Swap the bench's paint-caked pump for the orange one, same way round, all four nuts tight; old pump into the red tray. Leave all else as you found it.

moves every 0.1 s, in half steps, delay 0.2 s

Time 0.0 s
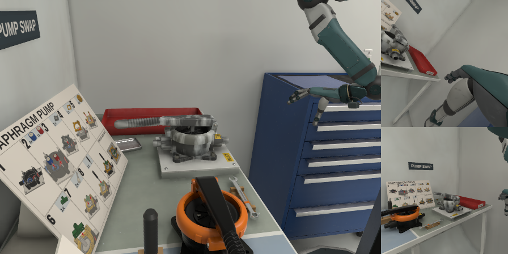C523 R607579483461588527435453559096t515488623i521606624m504606625e600483494

hold
R490492498494496492500
R476482492486490480500
R456468489477484464500
R442456483469478453500t500501500i500499500m500499500
R434448473467474443500t500504501i500498501
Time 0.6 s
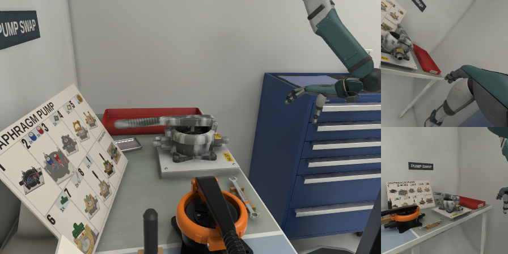C523 R604577482469593520428463559096t515488623i521606624m504606625e597475493

R433444463469470439500t500517504i500490503m500494501
R435438453471468439500t500513501i500486501m500489500
R437436445475466440500t500509500m500489500
R447444447481470450500t500505498i500493498m500489499
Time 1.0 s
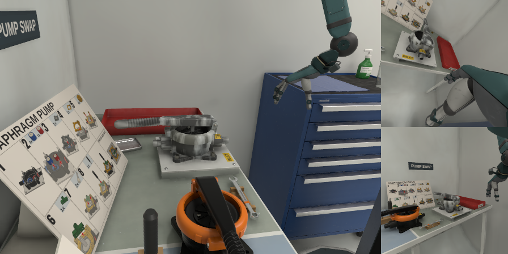C523 R592567475507600497412507547090t515497625i521600626m504603626e595432480

R459458457487478462500t500503499i500498499m500494500
R476474472492488478500t500509500i500495500m500495500
R488488486496494490500t500504500i500496500m500495500
Rt500508500i500494500m500497500
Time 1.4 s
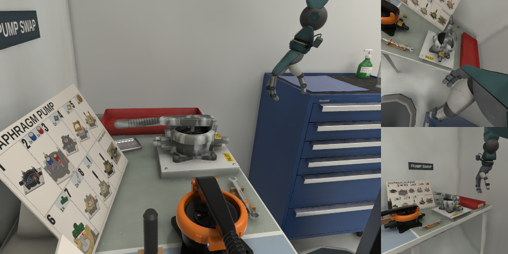C523 R584557466539592489413540527070t515505624i521589625m504591625e602410464

Rt501519498i500487499m500493499
Rt500498500i500501500m500498500
Ri500504500
hold
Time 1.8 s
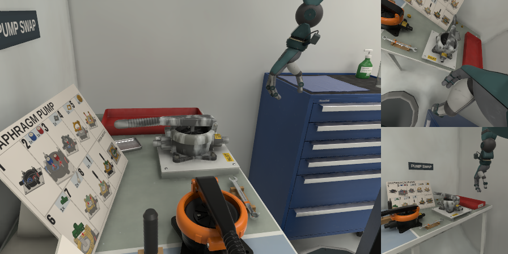C523 R583556465541590489413543525048t516519624i521579625m504585625e602409462

Rt500495500
hold
B505500499
B517500497
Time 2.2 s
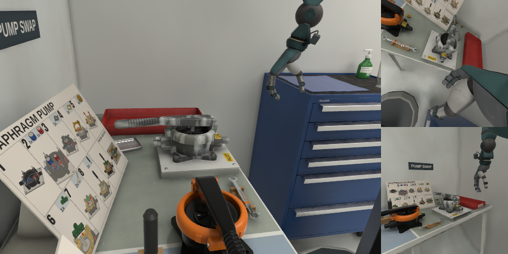C523 R583556465541591489413542525062t515508624i521585625m504585625e602409462

B533500494
B546500492
B554499490
B555499490
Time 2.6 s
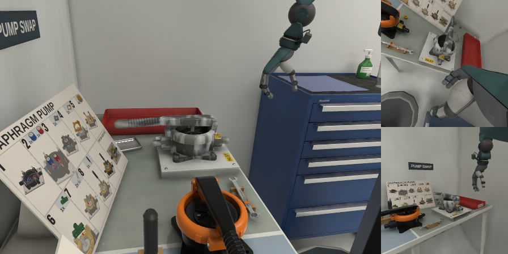C523 R575556467540591489413542526062t515508624i521585625m504585625e596409464

B549500492
B537500495
B522500495
B512500497
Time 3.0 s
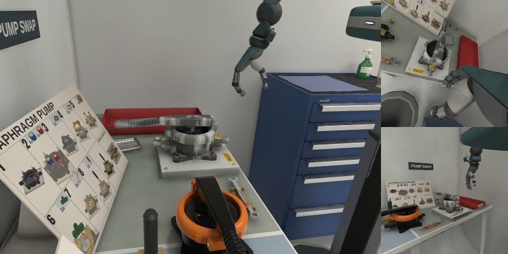C523 R556556472541590488414543528062t515508624i521585625m504585625e575409469

B516500499
B530500498
B545500497
B554500496
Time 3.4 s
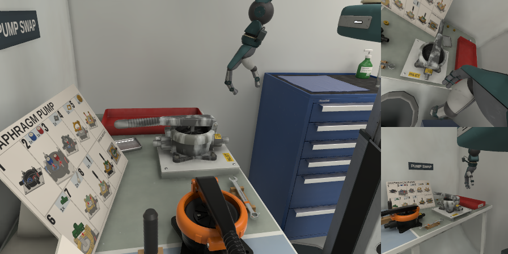C523 R548555474540591487414542529062t515508624i521585625m504585625e567409471

B556500495
B552500495
B543500496
B528500497
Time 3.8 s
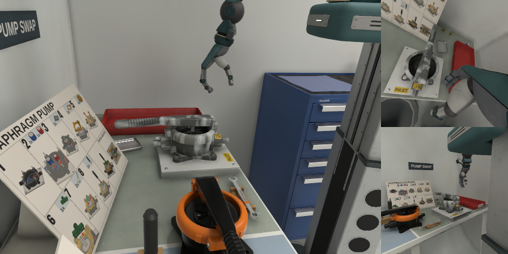C523 R526556479540590487415543530062t515508624i521585625m504585625e547409475

B512500500
B502500512
B499500531
R500500498 B499500549
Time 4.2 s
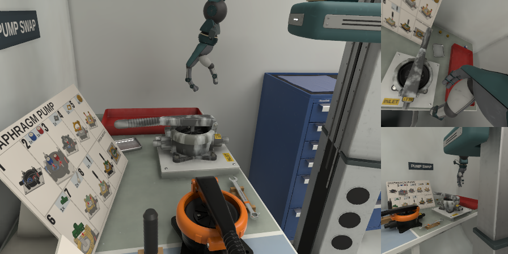C523 R516556482541590486415543531062t515508624i521585625m504585625e535409478

B500500557
B500500554
B500500541
B500500521
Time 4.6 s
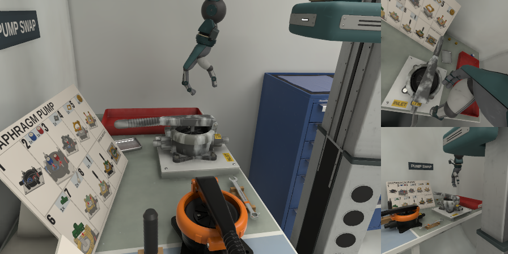C523 R513556468542590492411543519062t515508624i521585625m504585625e532409469

hold
R498500502
hold
hold
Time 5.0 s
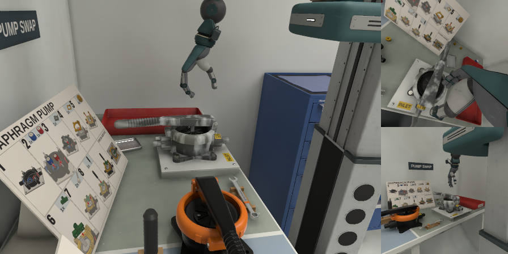C523 R512556463542591494411542514062t515508624i521585625m504585625e531409463

hold
hold
hold
R500492500e500492500
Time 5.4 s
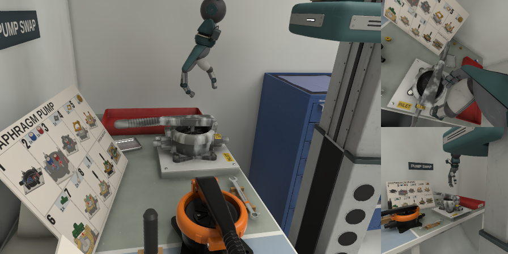C523 R512556463542591494411542514062t515508624i521585625m504585625e531409463

R500476500e500476500
R500460500e500462500
R500454500e500454500
R500456500e498456500
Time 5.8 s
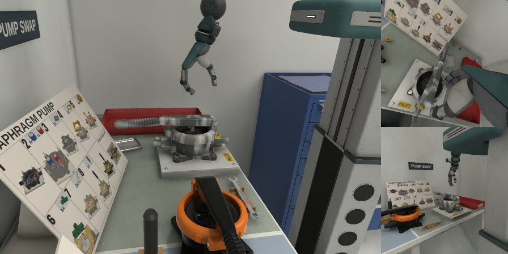C523 R512553463542591494411542514062t515508624i521585625m504585625e531407463

R500468500e498468500
Re498484500
hold
hold
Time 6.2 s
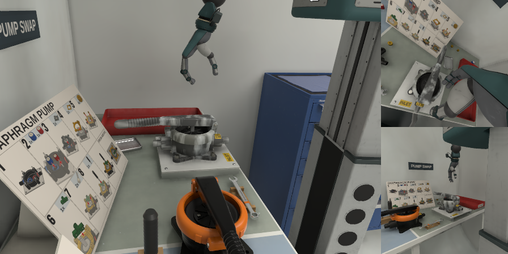C523 R512545463542591494411542514062t515508624i521585625m504585625e531398463

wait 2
R500498500t500499500i500501500
Rt500495501i499506501m500490498
Rt500488500i497513500m501467479
Rt500483499i495517499m501461461
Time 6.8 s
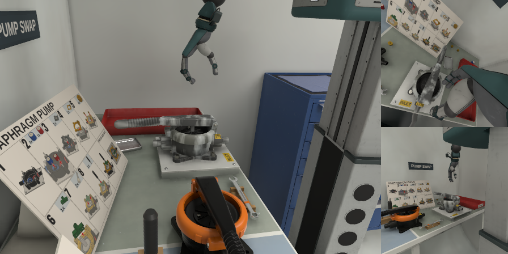C523 R512545463542591494411542514063t515508625i521586625m504585625e531398463

Rt500485498i495513498m501472455
Ri498507498m501489473
Rt500496499i498502499
Rm501499495
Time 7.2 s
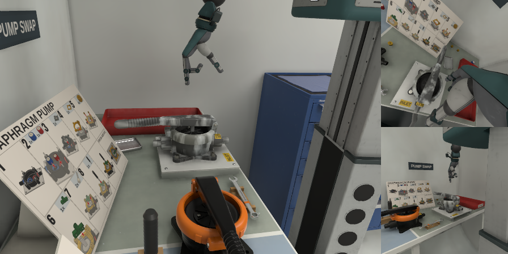C523 R512545463542591494411542514068t515492624i517603625m505546589e531398463

Ri499503499
R506506490500492500500t500502501i500501500
R516514472502476498500
R525524448504456496500t500505501i500495501
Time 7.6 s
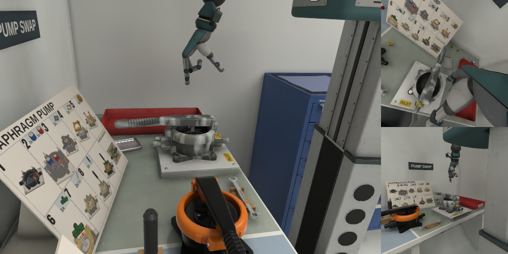C523 R512545463542591495410542514071t515488623i515604624m506543575e531398463

R535534425506440494500t500506502i500495502m500500499
R540540411506430494500t500516503i500485503m500500497
R544542407506428492500t500504500i500496500m500501500
R542542407506426494500t500506499i500497499m500500501
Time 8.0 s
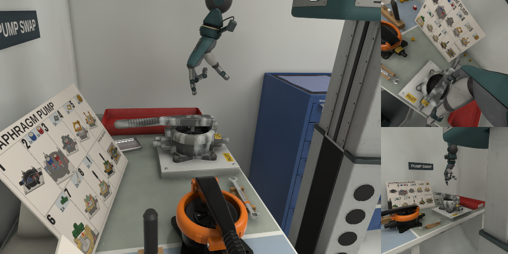C523 R518550452544589513412545484063t515493625i515600625m506543574e527401456

R542542405506426494500
R542542403506426496500t500504498i500497499
R542542403506426496500t500504498i500495500
R542542403506426496500i500494500
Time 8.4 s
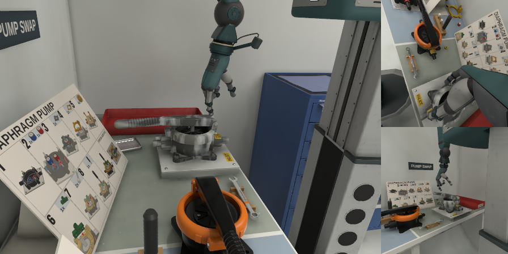C523 R526559435534586538434551445052t515502625i515594625m506543575e523410436

R542542403506428496500t500505500i500494500
R542542401506428496500t500506500i500494500
R544542401506428496500t500506500i500494500
R544542403504426498500i500495500
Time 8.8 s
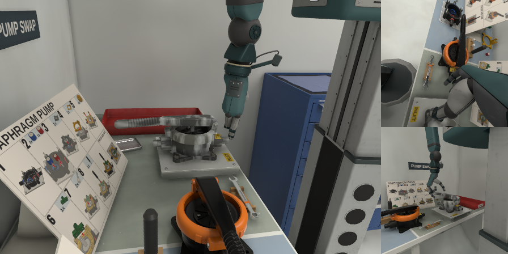C523 R533567419515584553467555423045t515506624i515588625m506543575e527419413

R542542403504426498500t501513499i501486499m500500497
R542544403506426498500t500503500i500495500m500500499
R542544403506426498500t500509500i500495500
R538554413504434498500t499507501i499497501m500500501
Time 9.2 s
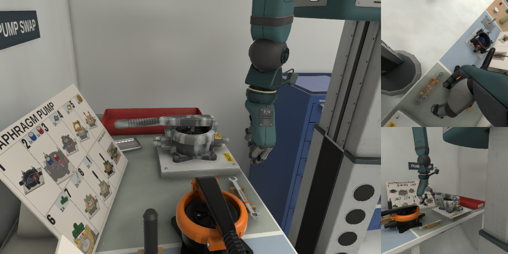C523 R542576397484581556517558421029t516516624i516576625m507543573e539427392

R531570431504448498500t500503500
R521576456502466498500t500503500i500496500
R510566480t500503499i500495499
R502544496t501514498i502486497m500500498
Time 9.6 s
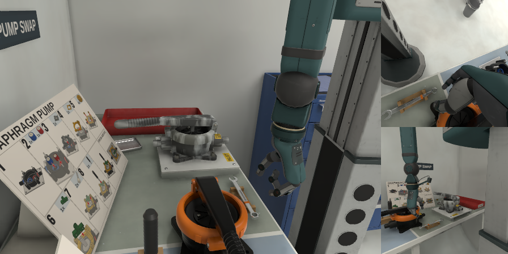C523 R548589380463580548550560438021t515522624i515572626m507543574e553440378

Rt500503500i500496500m500500501
Rt501511497i502488497m500500498
R500500500t499495501i499506501m500500502
Rt499495501i499506501
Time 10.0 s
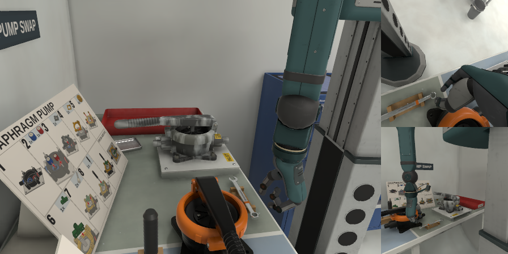C523 R549597379461580546552560439009t516530623i516564624m507543573e554449376

hold
hold
R498510502
R494524504
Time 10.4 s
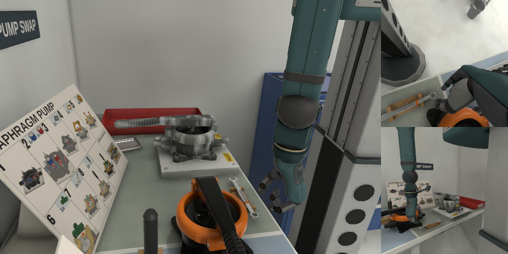C523 R549597379461580546552560439015t515526624i515568625m507543575e554449376

R492538506
R492546506
R492548508500498500500
R492544506
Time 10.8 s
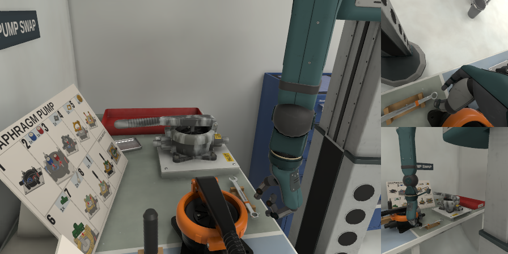C523 R548602380461580546552560439016t515525624i515569625m507543575e553454376

R496534504
R500522502
R500516500
R500514500
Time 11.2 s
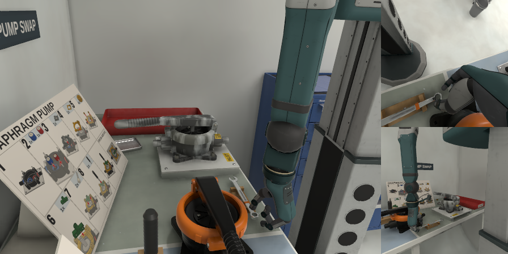C523 R546611381461580546552560440016t515525624i515569625m507543575e552463378

R500508500
hold
Ri499504501
Ri499505501
Ri499506501
R496500504
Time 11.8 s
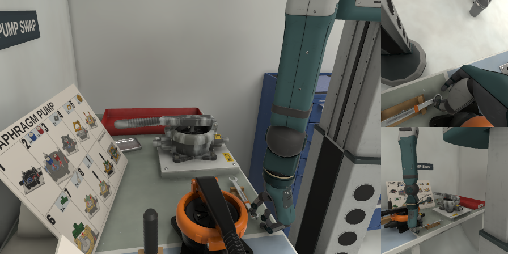C523 R546613380461580546552560440015t515525624i516565624m507543575e553465378

R494498508i499507502
R492498510i499507502
R490500514i499507501
R488502516
R486502516500500500500
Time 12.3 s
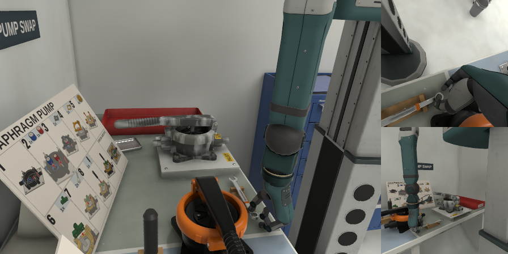C523 R546612381461580546552560439016t515525624i515568625m507543575e552465378

R488502514
R488502514t501501500i500502501
R492502510
R496498506t501500500
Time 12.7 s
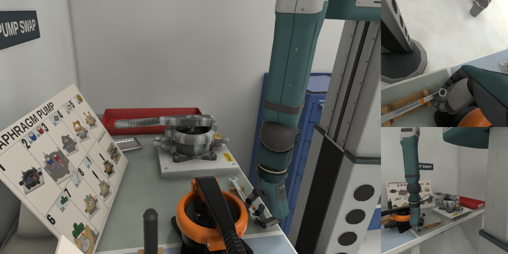C523 R544612384461580546552560439017t515525624i515569625m507543575e549464380

R500488502t500505499i500496499m500500499
R502476502t500508499i501492498m500500497
R502462504t500510498i501489497
R502452506t500505499i501495499m500500497
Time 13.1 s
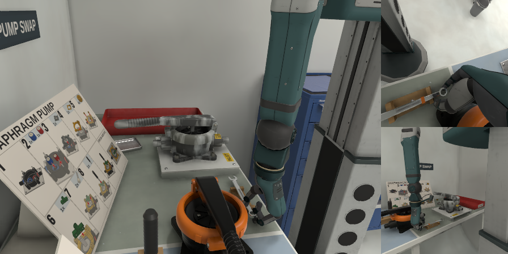C523 R543611385461580546552560439016t516526624i515569626m507543575e548464380

R500444512t500505499i500495499m500500497
R500440518t500504499i500496499m500500497
R500442522t500505499i500495499m500500497
R498446524m500500497
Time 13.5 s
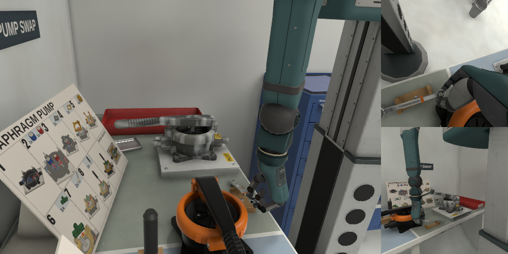C523 R543602387461580545552560439003t516534623i516560624m507543571e547454380

R498454526i500497500m500500497
R498464524t500503500i500497500m500500497
R498476516m500500497
R498488510t500503500i500496499
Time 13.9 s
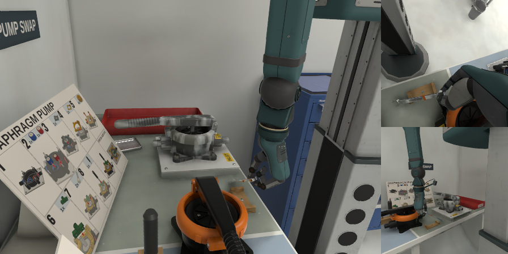C523 R543591391461580545552560439000t516538622i516557623m507543567e545443382

Rt501504499i501496499m500501498
R500498502i501496499
Rt500504499m500501499
Ri500496499
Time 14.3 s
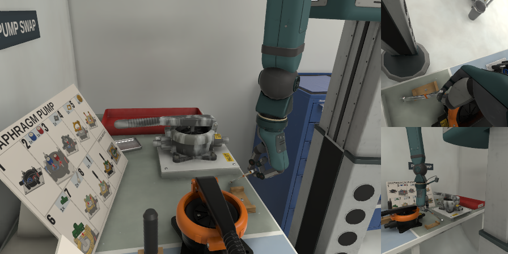C523 R542587394461580546552560439000t516540622i516555623m507543564e544440384

hold
R500500500500502500500t500504499
R498500498500516500500i501495499
R498500498500530500500
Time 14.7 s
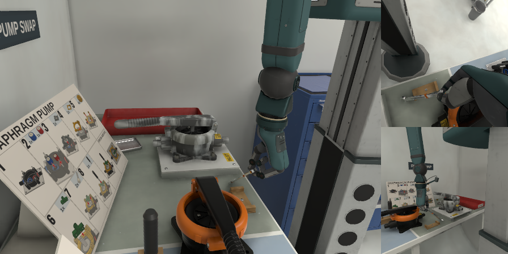C523 R543587394461580546552560439000t516541622i516554624m507544563e544439384

R498500498500536500500t501505499
R498500498500538500500i501494498
R496500498500538500500
R496500500500536500500t501506498
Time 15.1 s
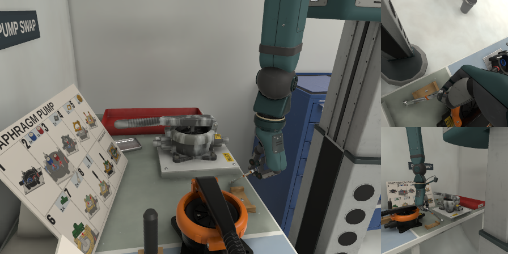C523 R543587394469580552541560431000t516541623i517554624m507544563e543439384

R498500500500524500500
hold
R500500500
hold
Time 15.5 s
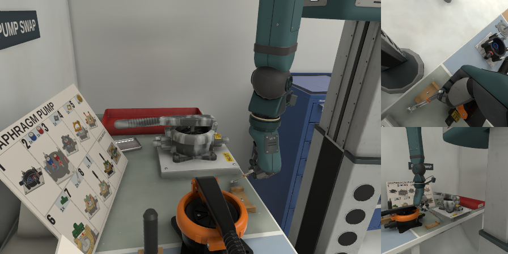C523 R542587394482580558524560424000t515541623i517554624m507544563e542440385

hold
Rt502510497i501489496
Rt502512496i502488495
Ri502488495
Ri502487495
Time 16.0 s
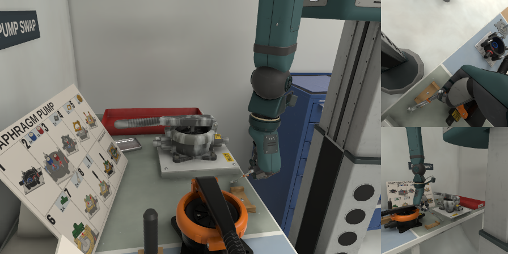C523 R542587394483580558523560424000t515542623i516554624m507544563e542440385

hold
Rt503512495
hold
hold
Rt504518492i504481491
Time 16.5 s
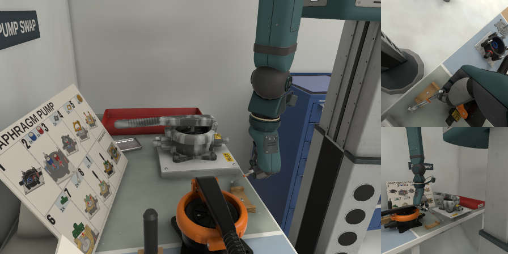C523 R542587394483580558523560424000t515542623i517553624m507544563e542440385

Rt504520491i504479490
hold
hold
hold
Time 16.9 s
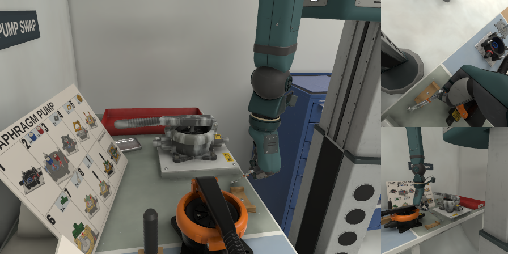C523 R542587394483580558523560424000t516543622i517552624m507544563e542440385

hold
hold
Rt505525487i505475486
Rt505526486i505474485
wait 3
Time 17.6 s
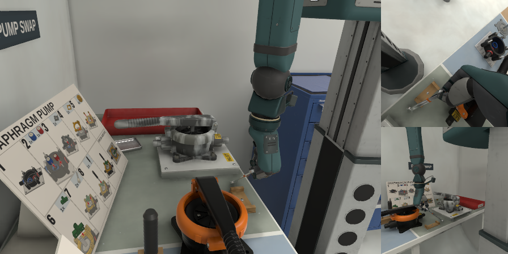C523 R542587394483580558523560424000t516544622i517552624m507544563e542440385

hold
hold
R480476502500514500500
R460446509498528500500
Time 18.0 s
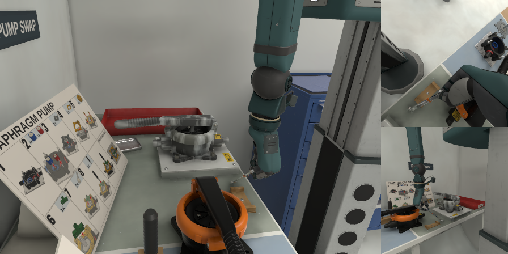C523 R542587394483580558523560424000t516544622i517552624m507544563e542440385

R440416515498540500500
R428400523500550500500
R419394533500558500500
R411400546500562498500
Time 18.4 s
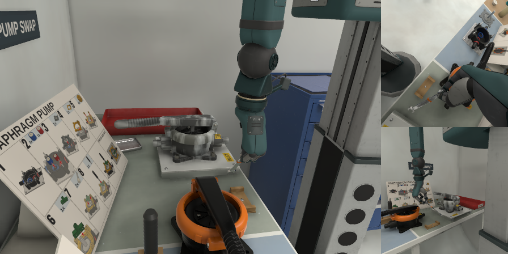C523 R534575396495580560506560420000t516544622i517552624m507544563e538430392

R409416566500566498500
R407436584500570498500
R412454600500572498500
R420468611500572500500
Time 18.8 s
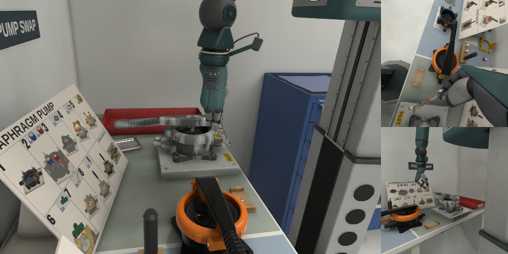C523 R517556406522580556470560426000t516544622i517552624m507544563e532413410

R428480623500572500500
R436488633500572500500
R448490635500570500500
R456492637500568500500
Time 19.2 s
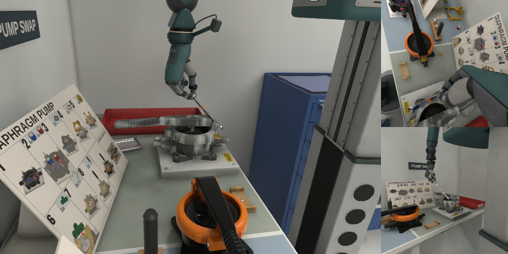C523 R502549429547580537437560451000t516544622i517552624m507544563e525408432

R464492639500568500500
R477494644500570500500
R487494644500570500500
R497492644500570500500
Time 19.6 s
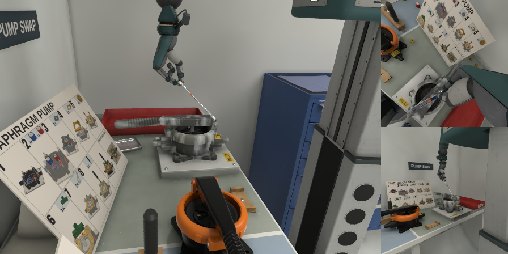C523 R493548456560580509421560487000t516544622i517552624m507544563e523409453

R509494644500572500500
R521498644500576500500
R538506639500582500500
R556516629500588500500
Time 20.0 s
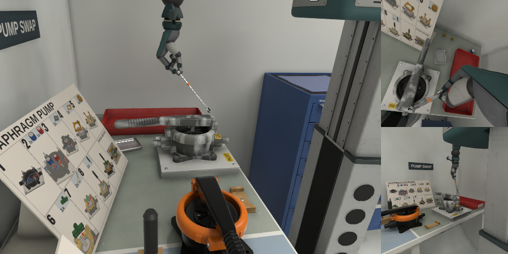C523 R493546485557580478426561529000t516544622i517552624m507544563e526409474

R576528613500592500500
R592540588500594500500
R603550562500594502500
R611558536500594502500
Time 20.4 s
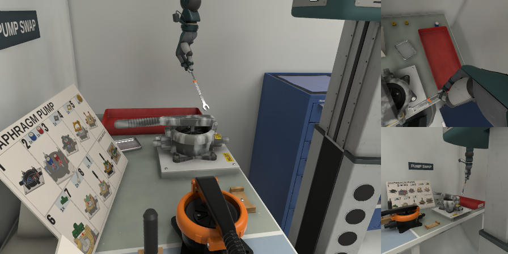C523 R503549507537579452452561563000t516544622i517552624m507544563e534411493

R610562514500594500500
R606562492500592500500
R592566474500582500500
R575566461500568500500
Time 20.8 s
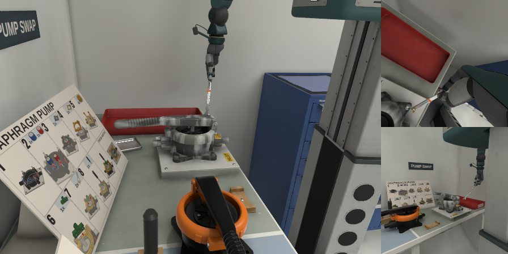C523 R523560516498580440503560580000t517544622i517552624m507544563e543415507

R543550463500540500500
R518532476
R502516488
Rt503519491i504480490m500501499
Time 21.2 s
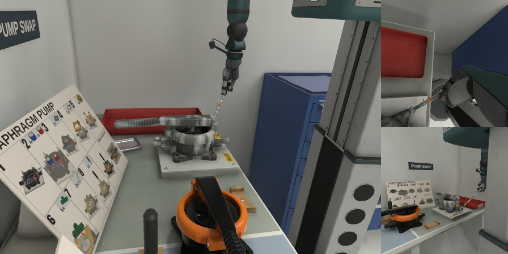C523 R537572510470580448540560569000t517544622i517552624m507544563e546424514

R500500500
Rt503522489i505477488
Rt503525487i505474486
Rm500500501
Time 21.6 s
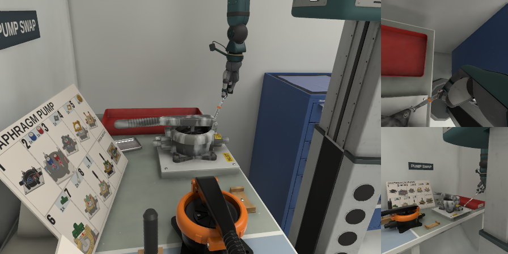C523 R537574509470580447540560569000t517544622i517552624m507545562e545426514

R498498500
R492494498i505474485
R488492494502500502500
R492496476510498508500
